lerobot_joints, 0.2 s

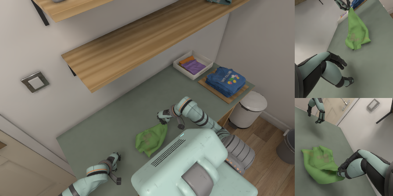R joints 23 34 3 141 97 -130 58, 397 -210 936, 3 2 -100, 85 53 4, 0, tips 11 30 105, 16 39 104, 4 40 105. L joints 66 64 -70 134 65 -66 63, 396 95 871, 0 0 -100, -67 74 0, 36, tips 13 -15 104, 18 -64 106, 3 -63 105. Torso joints 216. Base. Camera 63 92 1720, 52 -34 -78, -62 -78 -7
{"right_j1.pos": 23.5, "right_j2.pos": 34.0, "right_j3.pos": 3.0, "right_j4.pos": 140.8, "right_j5.pos": 96.8, "right_j6.pos": -130.5, "right_j7.pos": 57.5, "right_grip.pos": 0, "right_thumb_x.pos": 11.1, "right_thumb_y.pos": 30.4, "right_thumb_z.pos": 105.3, "right_index_x.pos": 16.4, "right_index_y.pos": 39.1, "right_index_z.pos": 104.3, "right_middle_x.pos": 4.0, "right_middle_y.pos": 40.4, "right_middle_z.pos": 105.0, "left_j1.pos": 65.9, "left_j2.pos": 64.2, "left_j3.pos": -69.6, "left_j4.pos": 134.1, "left_j5.pos": 65.4, "left_j6.pos": -66.0, "left_j7.pos": 63.1, "left_grip.pos": 44, "left_thumb_x.pos": 13.0, "left_thumb_y.pos": -15.1, "left_thumb_z.pos": 104.0, "left_index_x.pos": 18.0, "left_index_y.pos": -63.8, "left_index_z.pos": 105.6, "left_middle_x.pos": 3.1, "left_middle_y.pos": -63.1, "left_middle_z.pos": 105.4, "t1.pos": 215.8, "forward.pos": 0.0, "left.pos": 0.0, "turn_left.pos": 0.0}

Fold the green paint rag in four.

{"right_j1.pos": 23.5, "right_j2.pos": 34.0, "right_j3.pos": 3.0, "right_j4.pos": 140.7, "right_j5.pos": 96.8, "right_j6.pos": -130.5, "right_j7.pos": 57.5, "right_grip.pos": 0, "right_thumb_x.pos": 14.3, "right_thumb_y.pos": 47.4, "right_thumb_z.pos": 99.5, "right_index_x.pos": 16.5, "right_index_y.pos": 30.8, "right_index_z.pos": 100.4, "right_middle_x.pos": 4.2, "right_middle_y.pos": 36.7, "right_middle_z.pos": 103.3, "left_j1.pos": 65.7, "left_j2.pos": 63.0, "left_j3.pos": -69.6, "left_j4.pos": 133.6, "left_j5.pos": 64.4, "left_j6.pos": -65.8, "left_j7.pos": 63.0, "left_grip.pos": 44, "left_thumb_x.pos": 13.1, "left_thumb_y.pos": -15.0, "left_thumb_z.pos": 104.1, "left_index_x.pos": 18.4, "left_index_y.pos": -63.1, "left_index_z.pos": 105.4, "left_middle_x.pos": 3.2, "left_middle_y.pos": -63.0, "left_middle_z.pos": 105.3, "t1.pos": 215.8, "forward.pos": 0.0, "left.pos": 0.2, "turn_left.pos": 0.0}
